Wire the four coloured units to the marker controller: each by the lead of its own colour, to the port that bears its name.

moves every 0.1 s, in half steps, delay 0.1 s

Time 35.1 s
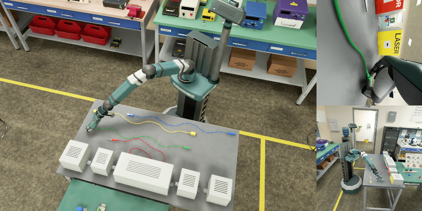C552 R377886492436574521469500405002t518534606i518558608m506543568e484805549

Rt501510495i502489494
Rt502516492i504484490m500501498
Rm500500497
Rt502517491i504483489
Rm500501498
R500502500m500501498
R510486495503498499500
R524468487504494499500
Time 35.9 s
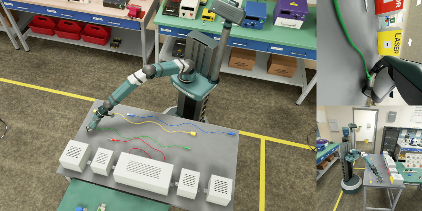C552 R377886492436574521469500405003t518534606i518558608m506545564e484805549

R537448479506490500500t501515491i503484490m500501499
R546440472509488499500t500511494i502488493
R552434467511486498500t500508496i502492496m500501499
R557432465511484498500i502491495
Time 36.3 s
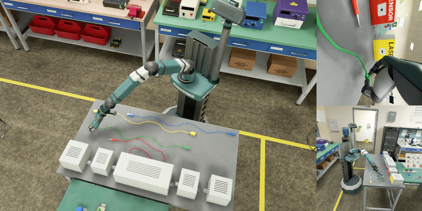C552 R384876487435574520476505403003t518533607i518558608m506545563e489796549

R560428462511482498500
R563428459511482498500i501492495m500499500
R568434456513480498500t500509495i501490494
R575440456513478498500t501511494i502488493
